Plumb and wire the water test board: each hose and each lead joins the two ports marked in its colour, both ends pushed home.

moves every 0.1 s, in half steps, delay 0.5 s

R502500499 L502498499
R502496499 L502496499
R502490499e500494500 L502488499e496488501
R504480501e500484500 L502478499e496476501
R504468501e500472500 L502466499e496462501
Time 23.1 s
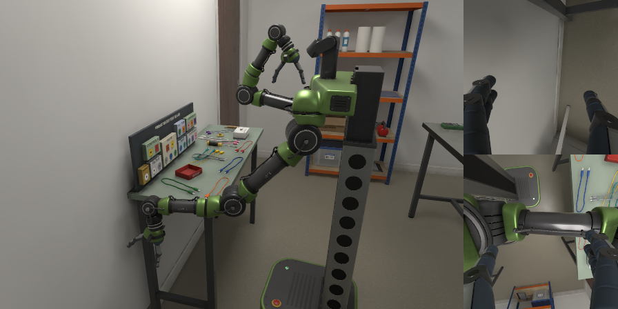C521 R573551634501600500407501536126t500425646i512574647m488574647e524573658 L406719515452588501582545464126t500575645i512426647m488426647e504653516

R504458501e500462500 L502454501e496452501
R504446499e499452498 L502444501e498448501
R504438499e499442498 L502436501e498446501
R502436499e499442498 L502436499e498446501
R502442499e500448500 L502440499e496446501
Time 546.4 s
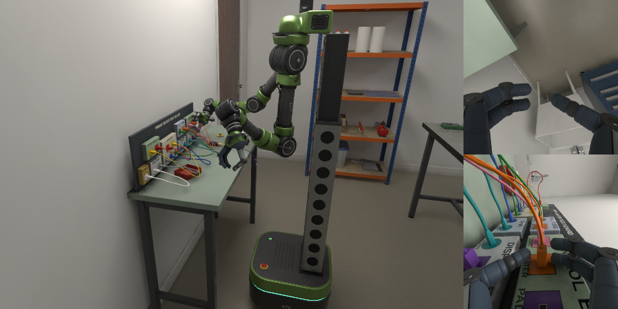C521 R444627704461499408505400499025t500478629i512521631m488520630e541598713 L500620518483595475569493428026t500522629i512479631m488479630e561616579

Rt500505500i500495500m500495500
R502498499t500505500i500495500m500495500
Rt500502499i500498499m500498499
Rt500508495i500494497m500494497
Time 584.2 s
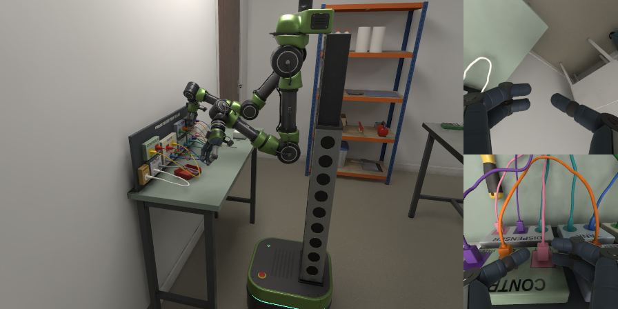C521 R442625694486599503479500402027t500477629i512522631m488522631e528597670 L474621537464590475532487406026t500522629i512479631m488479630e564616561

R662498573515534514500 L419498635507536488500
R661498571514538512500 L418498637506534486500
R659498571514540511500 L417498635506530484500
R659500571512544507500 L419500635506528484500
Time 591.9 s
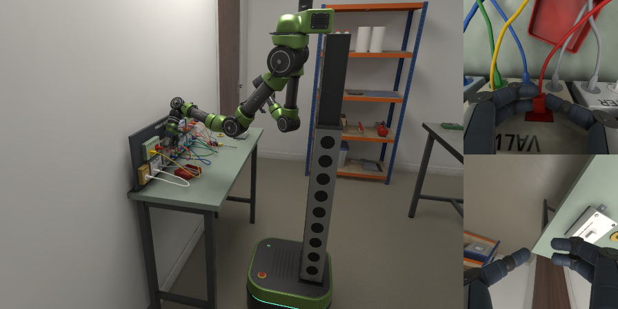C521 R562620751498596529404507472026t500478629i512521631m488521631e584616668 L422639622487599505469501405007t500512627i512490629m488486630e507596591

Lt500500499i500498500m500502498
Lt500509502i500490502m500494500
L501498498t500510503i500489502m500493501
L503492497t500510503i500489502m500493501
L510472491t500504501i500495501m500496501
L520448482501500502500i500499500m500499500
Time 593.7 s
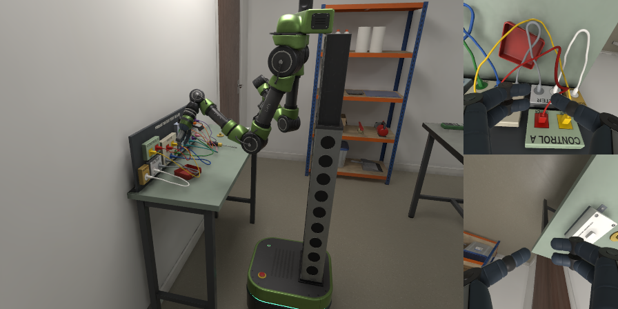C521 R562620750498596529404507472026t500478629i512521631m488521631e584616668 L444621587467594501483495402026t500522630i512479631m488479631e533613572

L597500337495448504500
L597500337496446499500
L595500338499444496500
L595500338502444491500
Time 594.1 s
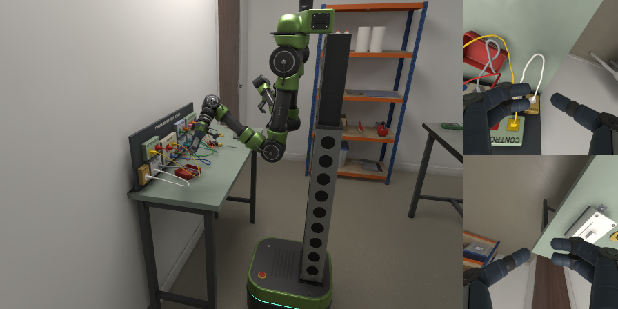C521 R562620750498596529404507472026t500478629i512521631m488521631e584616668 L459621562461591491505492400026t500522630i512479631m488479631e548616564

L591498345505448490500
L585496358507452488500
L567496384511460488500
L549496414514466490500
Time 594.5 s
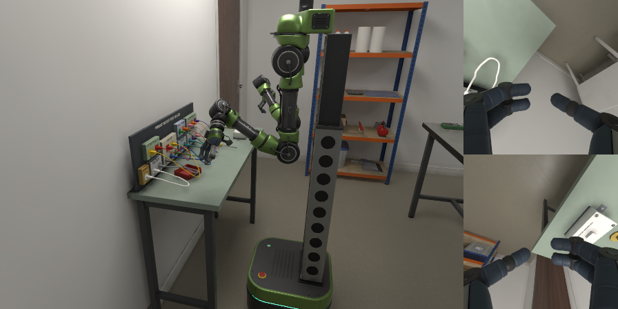C521 R562620750498596529404507472026t500478629i512521631m488521631e584616668 L477621531465591476538491408026t500522630i512479631m488479631e565616561

L530496447510478493500
hold
hold
hold
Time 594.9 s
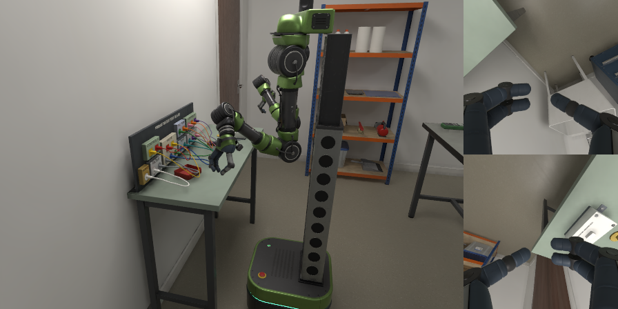C521 R562620750498596529404507472026t500478629i512521631m488521631e584616668 L492621506478594473562492422026t500522630i512479631m488479631e561616563

L502500499
hold
hold
hold
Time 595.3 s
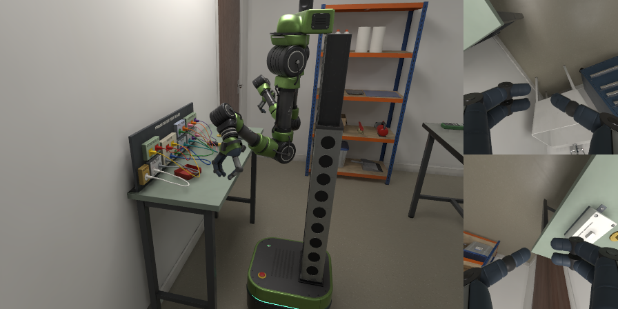C521 R562620750498596529404507472026t500478629i512521631m488521631e584616668 L496620500483595476569494428026t500522630i512479631m488479631e556616561

L502502499
hold
hold
hold
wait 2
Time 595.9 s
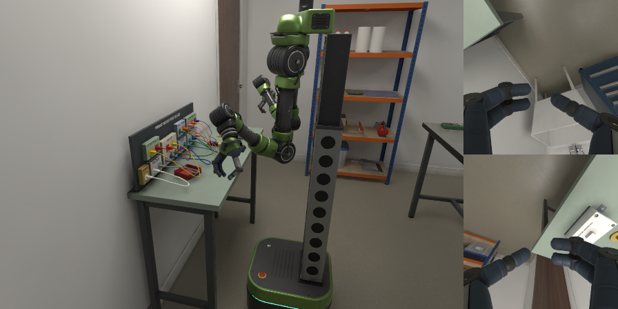C521 R562620750498596529404507472026t500478629i512521631m488521631e584616668 L496620500483595475569493428026t500522630i512479631m488479631e556616561

hold
hold
hold
hold
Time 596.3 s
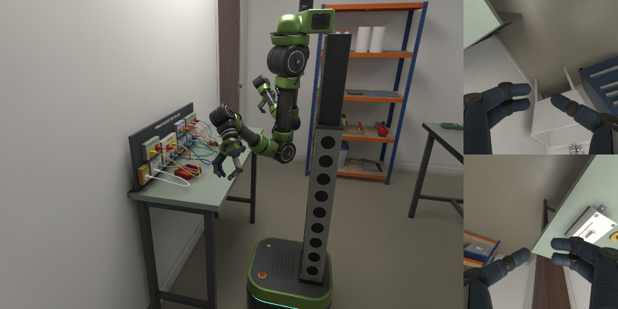C521 R562620750498596529404507472026t500478629i512521631m488521631e584616668 L496621500483595475569493428026t500522630i512479631m488479631e556616561

hold
hold
hold
hold
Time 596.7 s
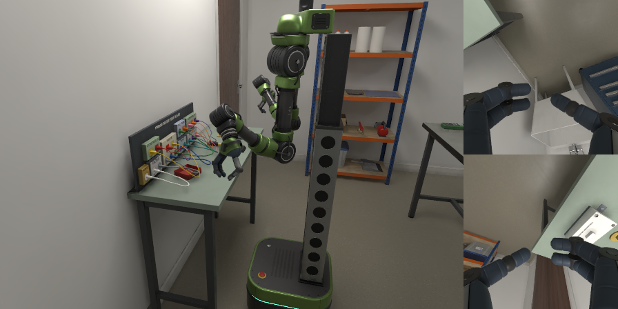C521 R562620750498596529404507472026t500478629i512521631m488521631e584616668 L496621500483595475569493428026t500522630i512479631m488479631e556616561

hold
hold
hold
hold
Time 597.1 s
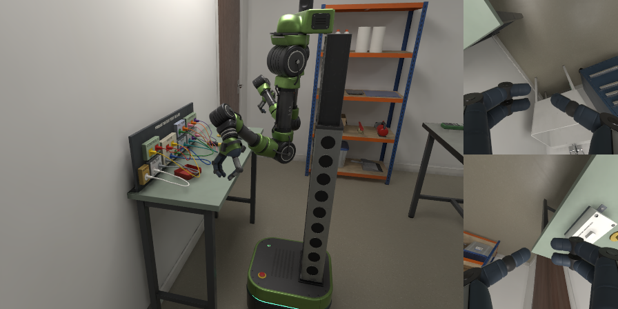C521 R562620750498596529404507472026t500478629i512521631m488521631e584616668 L496621500483595475569493428026t500522630i512479631m488479631e556616561

done
